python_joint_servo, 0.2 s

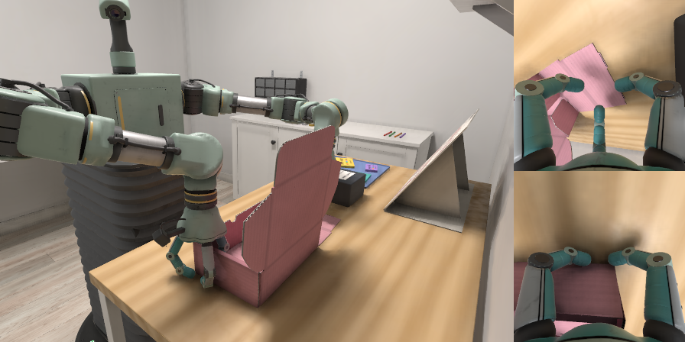R joints 98 30 -111 104 -121 91 76, 496 -159 1, 7 -11 -99, -87 48 -12, 27, tips 0 -22 133, 20 11 133, -17 10 129. L joints 79 47 -76 93 -117 101 105, 529 221 42, 1 -29 -96, -3 96 -29, 48, tips 0 32 133, 27 -16 133, -27 -16 132. Torso joints 262. Base. Camera 879 -479 396, -58 74 -33, 79 62 1
right.servo_j([1.709, 0.526, -1.941, 1.815, -2.104, 1.593, 1.325])
right.gripper.move(0.027)
right.move_thumb(0.000, -0.022, 0.133)
right.move_index(0.020, 0.011, 0.133)
right.move_middle(-0.017, 0.010, 0.129)
left.servo_j([1.384, 0.815, -1.335, 1.616, -2.036, 1.763, 1.835])
left.gripper.move(0.048)
left.move_thumb(0.000, 0.032, 0.133)
left.move_index(0.027, -0.016, 0.133)
left.move_middle(-0.027, -0.016, 0.132)
torso.move(0.262)
base.move(0.000, 0.000, 0.000)

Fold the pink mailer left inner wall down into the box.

right.servo_j([1.689, 0.505, -1.963, 1.799, -2.122, 1.592, 1.336])
right.gripper.move(0.046)
right.move_thumb(0.000, -0.022, 0.132)
right.move_middle(-0.043, 0.021, 0.142)
left.servo_j([1.343, 0.799, -1.337, 1.599, -2.049, 1.724, 1.841])
left.gripper.move(0.047)
left.move_thumb(0.000, 0.033, 0.133)
